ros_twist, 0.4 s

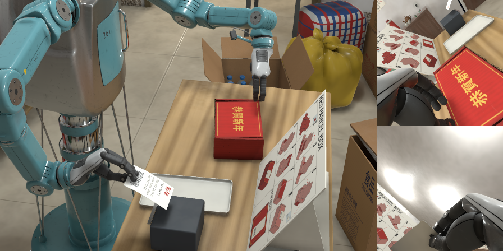R 321 -465 170, 94 -1 -34, 34 0 94, 0, tips 15 41 124, 21 51 125, 4 51 125. L 563 46 123, -1 2 -100, -22 98 2, 25, tips 15 -27 124, 21 -67 125, 4 -67 125. Base. Camera 660 -1488 1020, -16 82 -55, 98 20 0

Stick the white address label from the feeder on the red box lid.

right_twist: {linear: {x: 0.030, y: 0.072, z: 0.002}, angular: {x: 0.00, y: 0.00, z: 0.03}}
right_gripper: {position: 0.000}
right_thumb: {thumb_x: 0.000, thumb_y: 0.000, thumb_z: 0.000}
right_index: {index_x: 0.000, index_y: 0.000, index_z: 0.000}
right_middle: {middle_x: 0.000, middle_y: 0.000, middle_z: 0.000}
left_twist: {linear: {x: 0.000, y: 0.000, z: 0.000}, angular: {x: 0.00, y: 0.00, z: 0.00}}
left_gripper: {position: 0.026}
left_thumb: {thumb_x: 0.000, thumb_y: 0.000, thumb_z: 0.000}
left_index: {index_x: 0.000, index_y: 0.000, index_z: 0.000}
left_middle: {middle_x: 0.000, middle_y: 0.000, middle_z: 0.000}
cmd_vel: {linear: {x: 0.000, y: 0.000}, angular: {z: 0.000}}
